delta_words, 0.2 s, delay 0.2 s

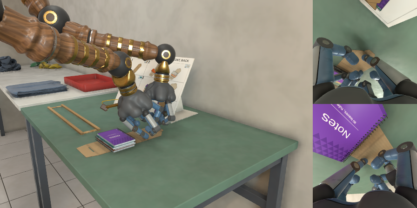R -43 365 878, 27 94 21, 75 -34 57, 15, tips 0 0 179, 34 0 132, 0 34 132, -34 0 132. L -8 366 963, -14 99 -10, 81 17 56, 13, tips 0 -1 178, 34 0 132, 0 -34 132, -34 0 132. Base. Camera 1184, 0 27 96, 100 1 0

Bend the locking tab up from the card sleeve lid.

R down 2 tipaway 0 open 6t500494503i500500501m500500500r500500501 L right 1 up 4 tipright 1 open 1t500501500i499500500m500500501r500500500 B500500500
